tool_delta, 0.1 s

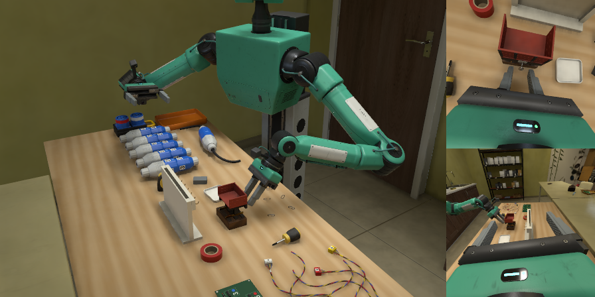R -261 510 1429, 50 7 -87, -86 -13 -50, 110. L 60 752 1175, -56 80 -24, -42 -1 91, 32. Camera 814, -1 44 90, 100 3 0

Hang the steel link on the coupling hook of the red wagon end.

R500500500500500500500 L496500471501501500530
